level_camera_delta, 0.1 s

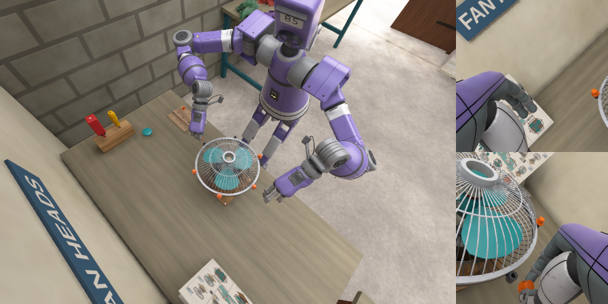R -61 835 562, 1 100 -2, -21 -1 -98, 3, tips 15 33 124, 16 57 125, 7 44 64, -10 42 56. L 215 681 249, -9 99 -5, 85 10 51, 64, tips 15 -7 124, 24 -86 125, 7 -87 125, -10 -40 66. Base. Camera 1040, 7 86 50, 100 -8 0

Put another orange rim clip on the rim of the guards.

R516492484500513500497t501508498i502492497m500500500r500500500 L500500500500500500501t500500500i500500500m500500500r500500500
